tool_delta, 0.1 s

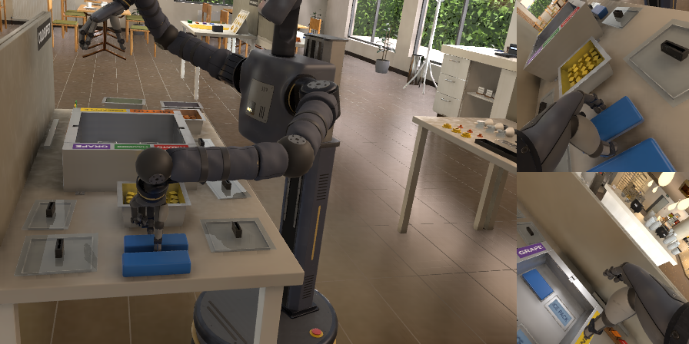R -458 234 1659, 0 100 0, -84 0 -54, 96, tips 15 -12 123, 21 106 124, 4 106 125, -13 107 122, -28 104 102. L -178 565 1053, 3 99 -12, 26 -12 -96, 66, tips 15 -6 124, 24 -87 126, 6 -87 126, -10 -40 66, -21 -40 59. Base. Camera 576, 3 34 94, 100 -9 0

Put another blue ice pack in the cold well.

R500500500 L500500504500500500501t500501500i500500500m500500500l500500500
